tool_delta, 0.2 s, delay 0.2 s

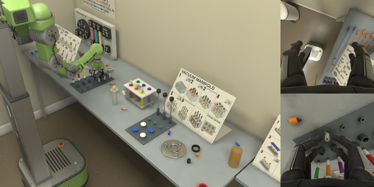R -313 1159 1852, -3 99 10, -95 0 -31, 21, tips 18 -18 146, 18 19 146, -18 18 146, -18 -19 147. L -1027 919 2169, 0 100 -1, 54 0 84, 126, tips 18 74 147, 18 -74 147, -18 -74 147, -18 74 147. Base. Camera 1204, 0 58 82, 100 0 0

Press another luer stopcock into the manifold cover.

R500500500500500500496t500504500i500496500m500495500r500505500 L500500500500500500500 B500500500
